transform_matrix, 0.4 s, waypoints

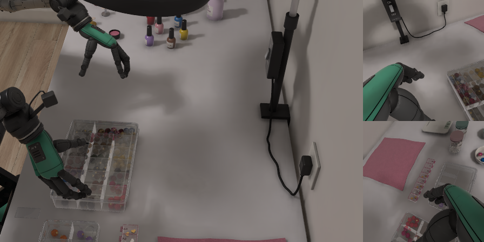R 410 -204 173, 59 42 -69, 17 -90 -40, 96, tips 15 -12 123, 21 105 124, 4 106 125, -13 107 122, -28 104 102. L 403 168 144, 2 -42 -91, -100 -3 -1, 96, tips 15 12 123, 21 -101 126, 4 -106 125, -13 -107 122, -28 -104 102. Camera 619 -983 1066, 0 73 -69, 100 3 4
right matrix: 0.790 0.173 0.588 0.410 -0.118 -0.898 0.423 -0.204 0.602 -0.404 -0.689 0.173; gripper: 0.096; thumb: 0.015 -0.012 0.123; index: 0.021 0.105 0.124; middle: 0.004 0.106 0.125; ring: -0.013 0.107 0.122; little: -0.028 0.104 0.102
left matrix: 0.020 -1.000 0.019 0.403 -0.906 -0.026 -0.423 0.168 0.423 -0.009 -0.906 0.144; gripper: 0.096; thumb: 0.015 0.012 0.123; index: 0.021 -0.101 0.126; middle: 0.004 -0.106 0.125; ring: -0.013 -0.107 0.122; little: -0.028 -0.104 0.102

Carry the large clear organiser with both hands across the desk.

done
